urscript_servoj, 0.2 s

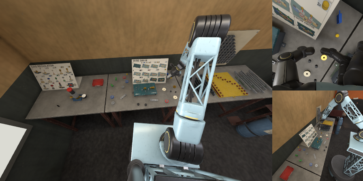R joints 6 45 -12 102 42 30 6, 770 -135 971, 22 14 -97, 55 -83 0, 17, tips 0 -21 158, 30 124 157, 0 19 161, -30 125 157. Torso joints 632. Base. Camera 11 208 1772, 56 4 -83, 7 -100 0
servoj([0.1074, 0.7886, -0.2081, 1.7755, 0.7362, 0.5193, 0.1069])
rq_move(227)
set_thumb([0.000, -0.021, 0.158])
set_index([0.030, 0.124, 0.157])
set_middle([0.000, 0.019, 0.161])
set_ring([-0.030, 0.125, 0.157])
set_torso([0.632])
set_base([0.000, 0.000, 0.0000])

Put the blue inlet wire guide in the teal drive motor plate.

servoj([0.1401, 0.8742, -0.2203, 1.5851, 0.6841, 0.6148, 0.1826])
set_index([0.030, 0.124, 0.158])
set_ring([-0.030, 0.124, 0.157])
set_base([0.000, 0.000, -0.0001])
